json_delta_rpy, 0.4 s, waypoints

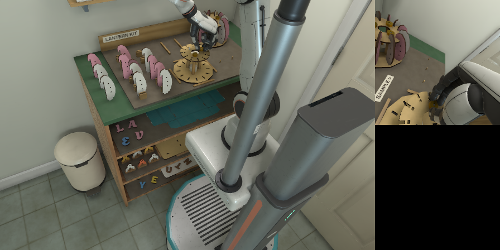R 565 -113 1010, 2 1 -100, -27 -96 -1, 13, tips 19 49 176, 34 84 178, 8 83 177, -14 57 87, -30 57 78. Base. Camera -336 526 1699, 55 -37 -75, -49 -87 7

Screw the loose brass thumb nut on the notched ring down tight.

{"arm": {"position": {"x": 0.5, "y": 0.9, "z": -2.5}, "rotation": {"roll": -0.1, "pitch": 1.4, "yaw": -50.6}, "grip": 0.00, "thumb": {"thumb_x": 4.0, "thumb_y": 8.0, "thumb_z": -2.0}, "index": {"index_x": -1.3, "index_y": -4.6, "index_z": -1.4}, "middle": {"middle_x": -0.3, "middle_y": -3.7, "middle_z": -2.0}, "ring": {"ring_x": 0.1, "ring_y": 1.1, "ring_z": -5.0}, "little": {"little_x": 0.0, "little_y": 1.0, "little_z": -3.0}}, "base": {"forward": 0.4, "left": -0.4, "turn_left": 0.0}}
